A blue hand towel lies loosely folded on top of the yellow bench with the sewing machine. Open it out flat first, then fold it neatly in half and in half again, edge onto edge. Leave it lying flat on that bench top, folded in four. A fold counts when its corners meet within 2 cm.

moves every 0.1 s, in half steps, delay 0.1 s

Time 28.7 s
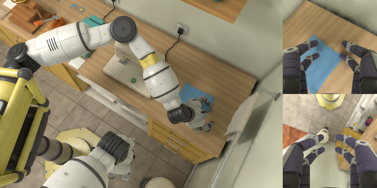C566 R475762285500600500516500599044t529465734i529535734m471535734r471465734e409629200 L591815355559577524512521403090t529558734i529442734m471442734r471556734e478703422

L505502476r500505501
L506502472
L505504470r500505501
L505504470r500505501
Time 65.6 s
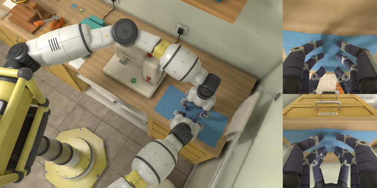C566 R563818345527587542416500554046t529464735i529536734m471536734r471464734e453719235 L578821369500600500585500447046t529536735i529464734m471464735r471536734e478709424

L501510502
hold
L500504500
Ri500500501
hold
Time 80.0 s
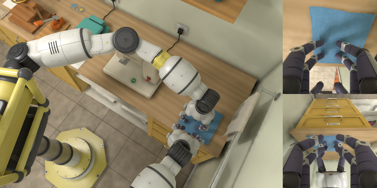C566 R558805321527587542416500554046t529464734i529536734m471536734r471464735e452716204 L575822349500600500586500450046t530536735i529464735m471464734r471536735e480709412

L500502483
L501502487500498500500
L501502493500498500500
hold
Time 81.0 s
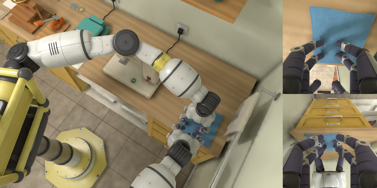C566 R558805321527587542416500554046t529464734i529536734m471536734r471464735e452716204 L575822346500600500588500452045t529536735i529465734m471465735r471536734e480709411

L473502524i500499500
L462502535500502500500m500497500
L455502542
L451502544499502503500
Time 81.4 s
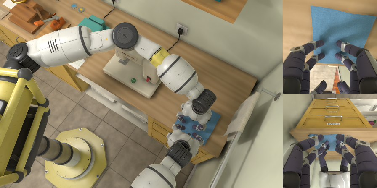C566 R558805321527587542416500554046t529464734i529536734m471536734r471464735e452716204 L568822352501600501587499451045t529536735i529465734m471466734r471536734e478705423

L452502541499504503500m500497501
L459502536m500497501
L467502531
L478502520
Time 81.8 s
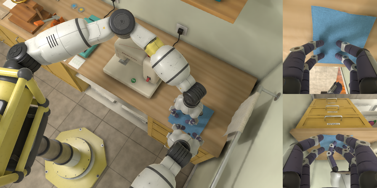C566 R558805321527587542416500554046t529464734i529536734m471536734r471464735e452716204 L558822361501600500586499449045t529536735i529465734m471464734r471536734e474701436

L486502512
hold
L498502501501502502500
L500502500
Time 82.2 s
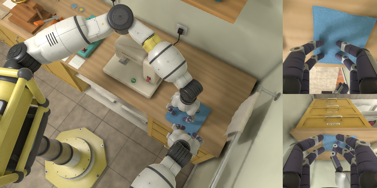C566 R558805321527587542416500554046t529464734i529536734m471536734r471464735e452716204 L557822362500600500586500449045t529536735i529465734m471464735r471536734e474701438

hold
R498500501
R489500505 L500494500
R476502510502504499500 L504486498
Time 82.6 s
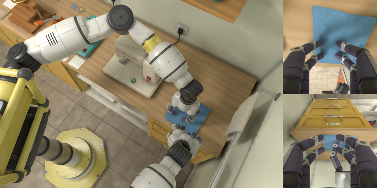C566 R558805321527587542416500554046t529464734i529536734m471536734r471464735e452716204 L556822362500600500586500448045t529536735i529465734m471464735r471536734e474701438

R454502521504508498500 L513476490501502502500m500500501
R433502532504512498500 L525472477503504503500m500501500
R416504543506514498500 L539480463504508505500m500502499
R410508554506516500500e492446497 L546492453505512507500
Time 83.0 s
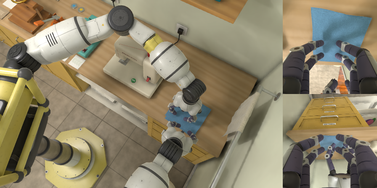C566 R547805327531585542420500560046t529464734i529536734m471536734r471464735e450709199 L560817359498600501585502447045t529536735i529464734m471463735r471536734e476701430

R417510566506518500500e498450527 L545504451507512506500
R431514580504518500500 L538510456505508502500
R448520590505518502500 L524516473504504498500
R463524599505516502500 L513514484
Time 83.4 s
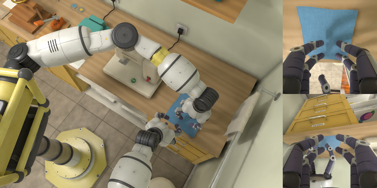C566 R531808341539583541429498571046t529464734i529536734m471536734r471464735e450701209 L568818350493600504580508441045t529536735i529464734m471464734r471536734e480708412

R490528591504512500500
R510528578503510501500e507524581
R519522551
R513512531502502499500 L500500500
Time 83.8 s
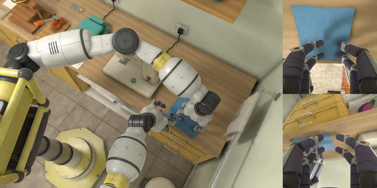C566 R530814359541582539436496577046t529464734i529536734m471536734r471464735e452705225 L569820349494600505580507441045t529536735i529464734m471464734r471536734e480708411

R509504511 L501502502500500500500
hold
hold
hold
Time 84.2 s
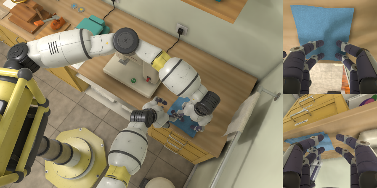C566 R531815362542582539436496577046t529464734i529536734m471536734r471464735e452706227 L569820349494600505580507441045t529536735i529464734m471464734r471536734e480709411

R500504500 L500502500
R499510503 L500504500
R497512503 L500506500
R497512503 L500506500
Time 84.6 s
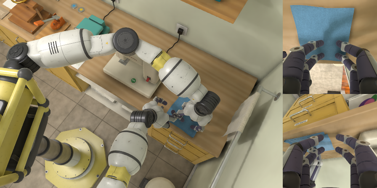C566 R531816362542582539436496577046t529464734i529536734m471536734r471464735e452707227 L569820349494600505580507441045t529536735i529464734m471464734r471536734e480709411

R497510503 L500504500
R498510505 L500504500
hold
hold
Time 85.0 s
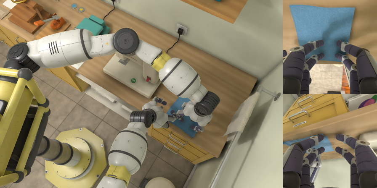C566 R531818363542582539437496577046t529464734i529536734m471536734r471464735e453708228 L569821349494600505580507441045t529536735i529464734m471464734r471536734e480710411

Rt501500501
L500500500
hold
R500504500
L502502499
hold
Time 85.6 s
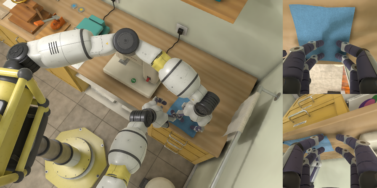C566 R531818363542582539436496577045t529464735i529536734m471536734r471464735e453708228 L569821349494600505580507441045t529536735i529464734m471464734r471536734e480710411

L500504500
L503504497500498500500
L506504493500496500500
L508504488500496500500
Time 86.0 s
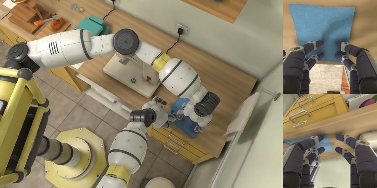C566 R531818363542582539436496577045t529464735i529536734m471536734r471464735e453708228 L570822348494600504581507442045t530535734i529464734m471464734r471535734e480710410

L508502488500494500500
L509502490500494500500t500501500
L507504491500496500500
L504502494
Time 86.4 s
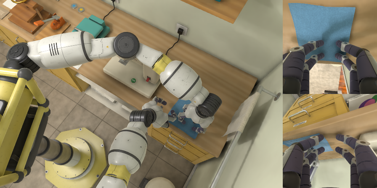C566 R531818363542582539436496577045t529465735i529536734m471536734r471464735e453708228 L571822346494600504583507445045t530535734i529464734m471464734r471535734e481712407

Lr500502500
Lt500502501r500502501
hold
Lr500502501
R498502501
R496494495
